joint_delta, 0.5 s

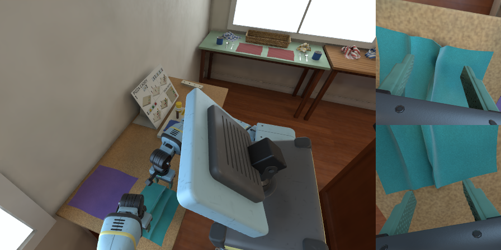R joints 111 30 -98 106 -97 82 -9, 461 -108 863, 0 -1 -100, 100 -7 0, 66. L joints 118 28 -107 103 89 -75 -20, 476 105 863, 0 0 -100, 100 -8 0, 66. Torso joints 416. Base. Camera 212 329 1749, 21 -69 -69, -95 -32 3

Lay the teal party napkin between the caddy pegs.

R491498495502490494506488 L490500495504488507507485 B500500500
